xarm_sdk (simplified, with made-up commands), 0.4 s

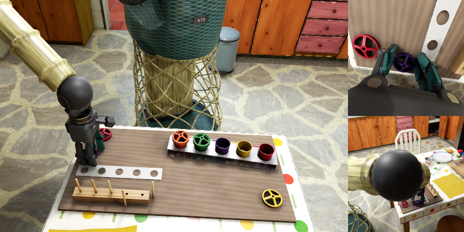R 499 -482 731, 1 0 -100, 87 -49 1, 54. Camera 1096 -445 1401, -68 26 -68, 35 94 2
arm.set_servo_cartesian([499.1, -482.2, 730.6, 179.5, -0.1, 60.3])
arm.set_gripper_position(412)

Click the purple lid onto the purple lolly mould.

arm.set_servo_cartesian([509.1, -450.6, 765.3, 179.6, -0.2, 60.3])
arm.set_gripper_position(369)
